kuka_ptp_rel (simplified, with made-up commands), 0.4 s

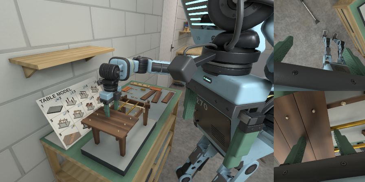R joints 112 24 -84 80 -88 98 96, 553 -130 218, 1 -1 -100, -65 -76 0, 62. L joints 151 55 -95 98 120 -115 49, 400 318 440, 0 0 -100, 0 -100 0, 110. Torso joints 470. Base. Camera 573 490 621, -21 -88 -43, -97 22 1

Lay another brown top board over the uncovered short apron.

R: PTP_REL {A1 2.40, A2 3.54, A3 1.66, A4 4.37, A5 2.37, A6 2.98, A7 4.01}
L: PTP_REL {A1 0.03, A2 -0.10, A3 0.01, A4 0.04, A5 0.06, A6 0.02, A7 0.14}
